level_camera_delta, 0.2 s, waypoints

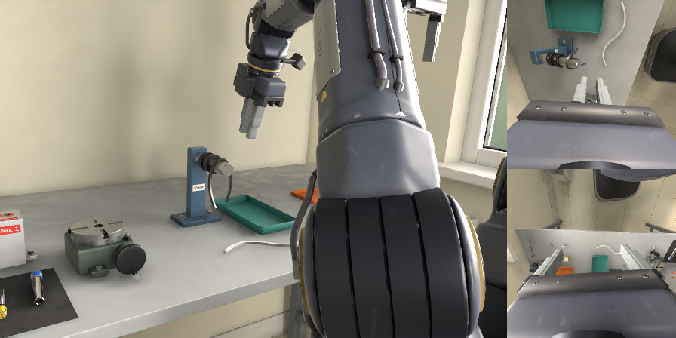R 295 -37 836, 0 100 0, -75 0 -66, 110. L -4 126 880, -18 95 25, 54 31 -79, 17. Camera 1192, 1 23 97, 100 -5 0

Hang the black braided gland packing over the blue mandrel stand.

done
